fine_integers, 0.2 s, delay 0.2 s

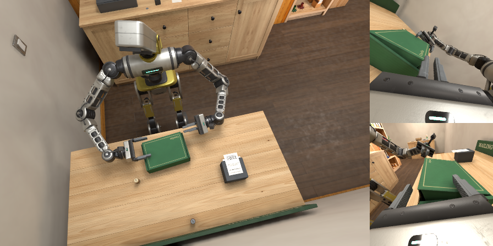R 478 -125 97, -6 99 -13, 99 8 12, 102. L 438 105 128, 10 -99 3, -86 -7 51, 13. Base. Camera 873 43 1132, -43 6 -90, 23 97 -4
47769,-12521,9716,-11873,-14290,-11890,10181,43839,10540,12815,14385,-7252,8943,1305,0,0,0

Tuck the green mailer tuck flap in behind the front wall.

47374,-12564,8220,-12409,-13493,-10867,10127,43850,10527,12810,14390,-7253,8942,1305,-3,1,0
